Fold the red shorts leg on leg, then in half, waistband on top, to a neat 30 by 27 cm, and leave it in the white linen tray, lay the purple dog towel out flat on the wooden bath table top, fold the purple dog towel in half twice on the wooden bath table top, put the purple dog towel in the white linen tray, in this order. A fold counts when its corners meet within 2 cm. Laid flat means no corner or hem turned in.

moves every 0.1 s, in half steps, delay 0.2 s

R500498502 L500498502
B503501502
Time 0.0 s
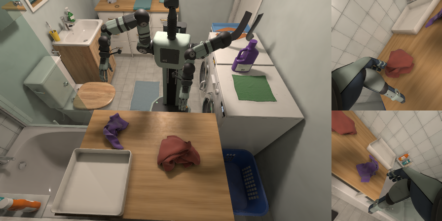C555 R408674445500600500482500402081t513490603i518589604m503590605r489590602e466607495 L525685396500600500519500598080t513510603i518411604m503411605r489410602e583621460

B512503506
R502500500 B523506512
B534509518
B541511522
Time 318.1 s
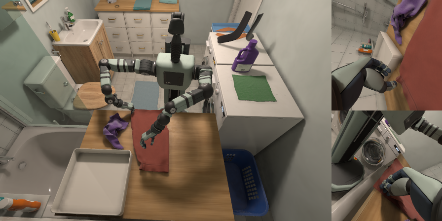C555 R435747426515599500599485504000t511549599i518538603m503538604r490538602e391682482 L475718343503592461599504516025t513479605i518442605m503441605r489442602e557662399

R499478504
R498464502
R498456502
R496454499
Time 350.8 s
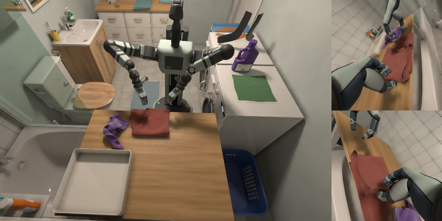C555 R463722427508598484542482411026t513520604i517559605m503559605r489559603e402659505 L511722429489599490573515567023t513479604i517443605m503443605r489443602e594641460

R516488433515520506500t500488500i500511500m500511500r500511500 L531482491500494500500
R516490431515522506500t500488500i500511500m500512500r500511500 L531482489500494500500
R516494433515522506500t500488500i500511500m500512500r500511499 L531482489500492500500
R514498435515520506500m500508500 L530482487500492500500
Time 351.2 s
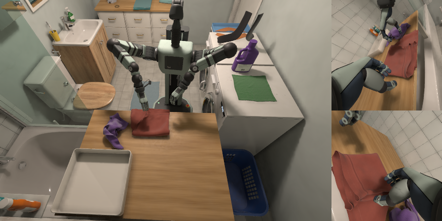C555 R467720412502600495529495404055t512506605i517573605m503573605r489574603e419648487 L518719426490599489569515570023t513479604i517443605m503443605r489443602e601640464

R514502435515518504500 L531484489500494500500
R515510437517516504500e571520437 L531484489500494500500
R513518439516516502500 L533484489500492500500
R511530440516516502500 L532484487500492500500
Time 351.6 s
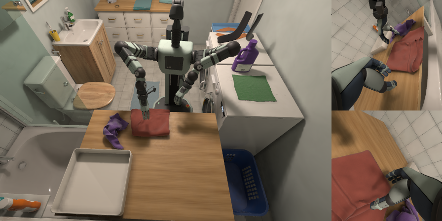C555 R470720398499600508514508401075t512495605i517583605m503583605r489583602e436648473 L524715423490599489566515574023t513479604i517443605m503443605r489443602e606640468

R509540442516516502500 L530486487500492500500
R509544450514514502500 L529488490500492500500
R506542459510512502500 L525490492500494500500
R505532469508510501500 L517490495
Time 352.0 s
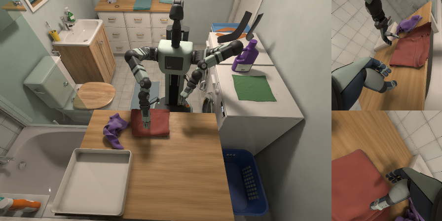C555 R473728385500598522503522402075t512495605i517583605m503583605r489583602e453658461 L532712420490599488561515578023t513479604i517443605m503443605r489443602e611641472

R503520479506506499500 L512492496500498498500
R501510492 L506496499
R498502500 L500498502500498500500
hold
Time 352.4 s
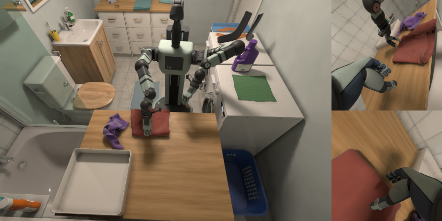C555 R475734378501596528497528404075t512495605i517583605m503583605r489583602e463667456 L536711418491599488559515579023t513479604i517443605m503443605r489443602e613641473

hold
hold
hold
L496500501
R497498505
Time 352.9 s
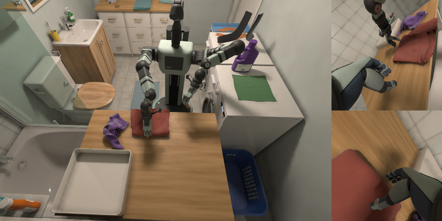C555 R475734378501596528497528404075t512495605i517583605m503583605r489583602e463667456 L536711418491599488558515580023t513479604i517443605m503443605r489443602e613641473

hold
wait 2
Rt502513500i500502500m500506500r500505500
Rt504526500
Rt504530500i500502500r500505500
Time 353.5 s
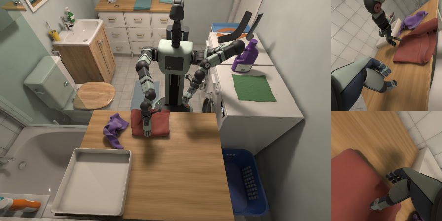C555 R474734378501596528497528404075t512496605i517583605m503583605r489583602e463667457 L535711418491599488558515580023t513479604i517443605m503443605r489443602e613641473

Ri500503499m500501500
Ri500503499
hold
hold
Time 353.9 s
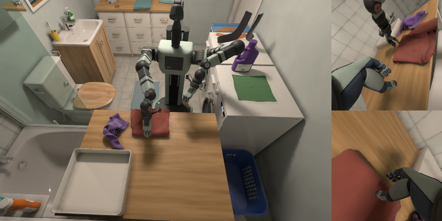C555 R474734378501596528497528404050t517525605i517586605m503589605r489589602e463667457 L535711418491599488558515580023t513479604i517443605m503443605r489443602e613641473

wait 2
R498506502
R498512502
R498518500
R498520500
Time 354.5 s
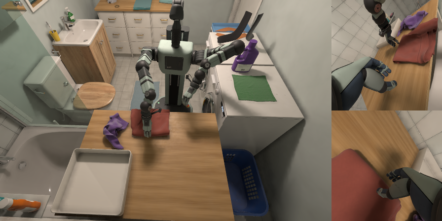C555 R474735378501596528497528404048t517528605i518588604m503589605r489589602e463668456 L535711418491599488558515580023t513479604i517443605m503443605r489443602e613641473

R498522502
R499522504
R499522504
R498522502
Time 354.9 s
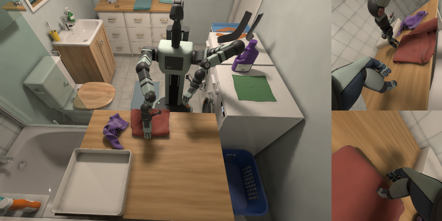C555 R474740378501596528497528404048t517528605i518588604m503589605r489589602e463670456 L535711418491599488558515580023t513479604i517443605m503443605r489443602e613641473

R498520502
R501514504
hold
R499508506m501502501
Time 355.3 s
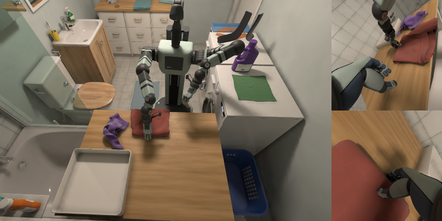C555 R474744377501596528497528404048t517528605i518588604m503588605r489589602e463672455 L535711418491599488558515580023t513479604i517443605m503443605r489443602e613641473

Rm501503501
Rm502504501
Rm501506501
Rm501507500
Rm501508499
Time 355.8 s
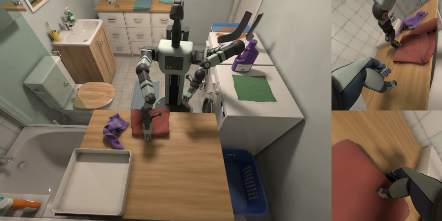C555 R474744377501597526496526404047t517528605i518588604m504587606r489589602e462672455 L535711418491599488558515580023t513479604i517443605m503443605r489443602e613641473

R501510506504500499500m500509497
Ri500494501m500499498r500493500
Ri500488502m500490500r500484502
Ri501481503r499481502
Ri502481502m500491501r498482500
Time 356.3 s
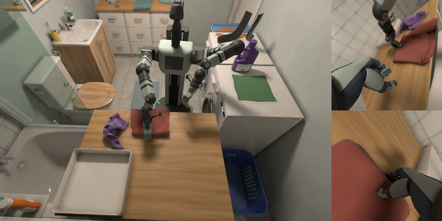C555 R474744377501596526496526404044t517527605i517582605m503587604r489582602e463673455 L535711418491599488558515580023t513479604i517443605m503443605r489443602e613641473

Ri501482500m500495500r499483499
Ri500482499m500496499r500485499
Ri499484498m500496499r501487499
Ri499485497m500496499r502487498
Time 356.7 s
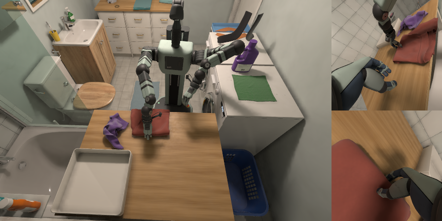C555 R474745377501596527497527404029t517527605i519560607m504578605r488560603e463673455 L535711418491599488558515580023t513479604i517443605m503443605r489443602e613641473

Ri499486497m500496499r502487497
Ri499490497m500497499r501489497
Rr501493498
hold
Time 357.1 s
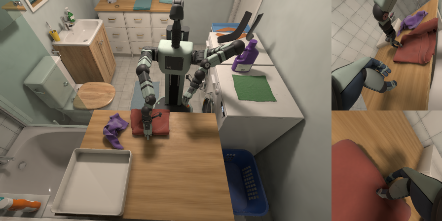C555 R474745378501596528497528404023t516524606i518547605m504573603r490545600e463673455 L535711418491599488558515580023t513479604i517443605m503443605r489443602e613641473

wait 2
Rt496504499i500502501m500497502r499502503
Rm500496502r499500503
Rm500496502r500499502
Rm500496501r500495500
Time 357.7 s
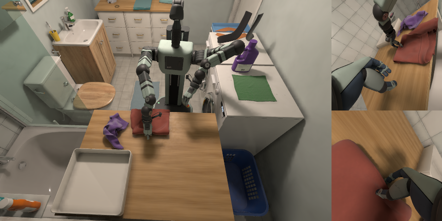C555 R474745378501596528497528404023t515524606i518547605m504571604r490544601e463673455 L535711418491599488558515580023t513479604i517443605m503443605r489443602e613641473

Rm500495500r500494499
Rm500495500
Rm500495500
Rm500495500
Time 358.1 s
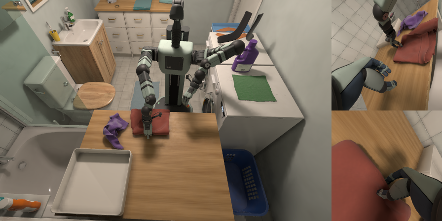C555 R474745378501596528497528404020t514525605i518549606m504566605r489541603e463673455 L535711418491599488558515580023t513479604i517443605m503443605r489443602e613641473

Rm500495500
Rm500495500
Rm500495500
Rm500495500
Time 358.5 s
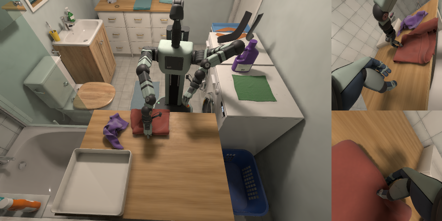C555 R474745378501596528497528404017t514525605i518549606m504560605r489540602e463673455 L535711418491599488558515580023t513479604i517443605m503443605r489443602e613641473

Rm500495500
Rm500495500
Rm500495500
Rm500495500
